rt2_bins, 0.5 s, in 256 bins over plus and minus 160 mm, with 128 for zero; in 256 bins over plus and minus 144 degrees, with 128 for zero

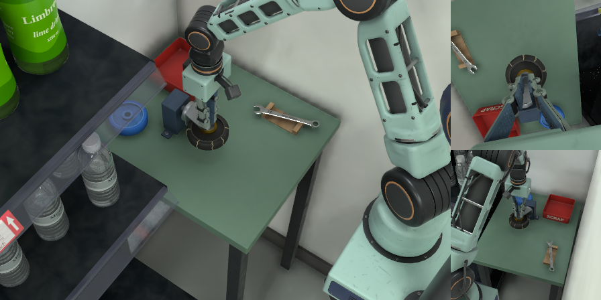R 512 -43 127, 0 -1 -100, -1 100 -1, 11. Camera 5 673 1287, 30 -47 -83, -83 -56 2

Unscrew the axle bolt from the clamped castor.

0 128 128 128 128 128 128 206
